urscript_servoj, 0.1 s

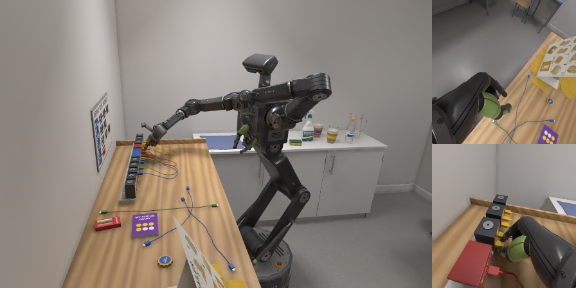R joints 72 48 -94 75 37 -90 159, 569 -470 54, 46 -23 -86, -38 -92 5, 1, tips 14 35 124, 16 57 126, 6 45 63, -10 43 55, -22 42 51. L joints -6 130 21 133 98 -88 -160, 368 370 330, 70 10 -71, 56 -70 44, 8, tips 14 -31 125, 16 -63 126, 7 -43 74, -10 -40 66, -22 -40 59. Torso joints 439. Base. Camera 963 1380 781, -41 -84 -35, -90 43 3
servoj([1.2617, 0.8306, -1.6320, 1.3033, 0.6424, -1.5782, 2.7685]) # right
rq_move(252) # right
set_thumb([0.014, 0.035, 0.124]) # right
set_index([0.016, 0.057, 0.126]) # right
set_middle([0.006, 0.045, 0.063]) # right
set_ring([-0.010, 0.043, 0.055]) # right
set_little([-0.022, 0.042, 0.051]) # right
servoj([-0.1022, 2.2611, 0.3721, 2.3163, 1.7035, -1.5324, -2.7856]) # left
rq_move(235) # left
set_thumb([0.014, -0.031, 0.125]) # left
set_index([0.016, -0.063, 0.126]) # left
set_middle([0.007, -0.043, 0.074]) # left
set_ring([-0.010, -0.040, 0.066]) # left
set_little([-0.022, -0.040, 0.059]) # left
set_torso([0.439])
set_base([0.000, 0.000, 0.0000])

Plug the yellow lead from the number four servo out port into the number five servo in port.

servoj([1.2621, 0.8307, -1.6300, 1.2926, 0.6373, -1.5527, 2.7547]) # right
rq_move(255) # right
set_thumb([0.018, 0.060, 0.114]) # right
set_index([0.021, 0.031, 0.113]) # right
servoj([-0.1065, 2.2635, 0.3738, 2.3135, 1.7039, -1.5308, -2.7858]) # left
rq_move(234) # left
set_thumb([0.015, -0.031, 0.125]) # left
set_index([0.016, -0.063, 0.125]) # left
set_middle([0.007, -0.044, 0.073]) # left
set_ring([-0.010, -0.041, 0.066]) # left
set_little([-0.021, -0.040, 0.059]) # left
set_base([0.000, 0.000, -0.0004])
